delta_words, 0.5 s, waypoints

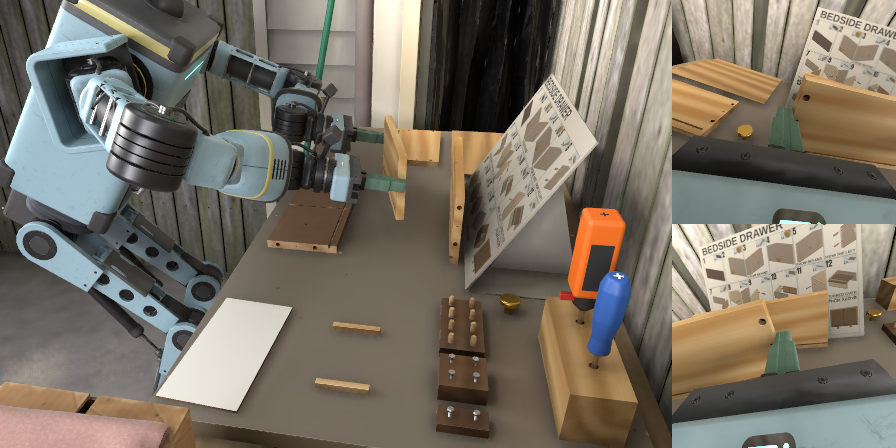R 111 413 942, 99 16 -1, -1 0 -100, 0. L 104 413 1200, 99 16 1, 1 -1 -100, 0. Base. Camera 551, 0 46 89, 100 0 0

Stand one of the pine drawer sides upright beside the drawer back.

R left 1 up 2 away 5 ccw 1 open 1 L left 2 up 2 near 5 cw 1 open 1 B505486467
